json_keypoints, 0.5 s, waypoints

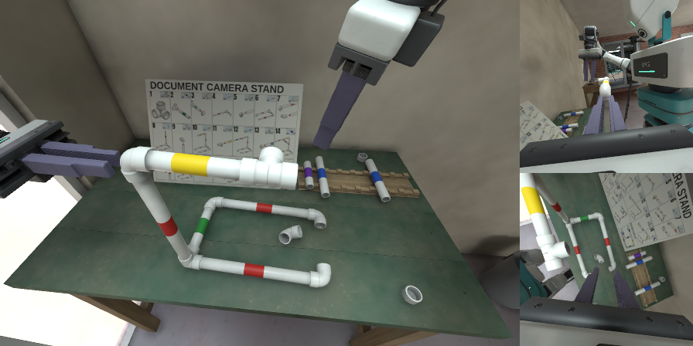R 401 -166 365, 23 5 -97, 72 -68 13, 36. L 408 163 342, -31 -95 0, -95 31 0, 12. Base. Head -10 44. Camera 151 -14 537, 71 -12 -69, -17 -98 0
{"right": {"points": [374.0, -172.3, 481.5, 380.8, -147.0, 361.0, 421.3, -185.2, 368.4]}, "left": {"points": [445.3, 277.0, 342.2, 392.7, 168.0, 342.1, 422.9, 158.0, 342.1]}, "base": [0.0, 0.0, 0.000], "head": [-0.174, 0.767]}

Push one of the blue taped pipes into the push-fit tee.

{"right": {"points": [405.2, -312.3, 348.8, 453.2, -285.5, 238.5, 468.0, -339.2, 246.2]}, "left": {"points": [445.4, 276.8, 342.1, 392.7, 167.8, 341.9, 423.0, 157.9, 341.9]}, "base": [0.1, 0.0, 0.000]}
